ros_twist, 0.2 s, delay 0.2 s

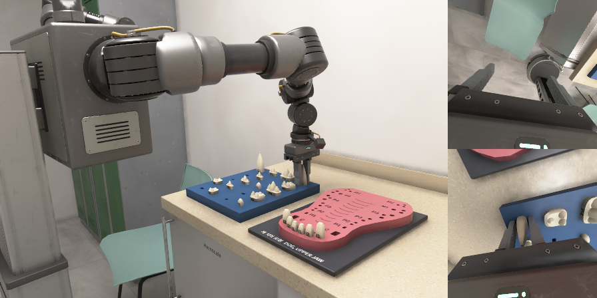R 620 -203 41, 0 0 -100, -100 7 0, 26. L 414 457 268, 0 0 -100, 0 -100 0, 110. Base. Camera -233 -853 400, 62 75 -23, 76 -65 -5

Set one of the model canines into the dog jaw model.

right_twist: {linear: {x: -0.003, y: -0.002, z: 0.024}, angular: {x: 0.00, y: 0.00, z: 0.00}}
right_gripper: {position: 0.000}
left_twist: {linear: {x: 0.000, y: 0.000, z: 0.000}, angular: {x: 0.00, y: 0.00, z: 0.00}}
left_gripper: {position: 0.110}
cmd_vel: {linear: {x: 0.000, y: 0.000}, angular: {z: 0.00}}
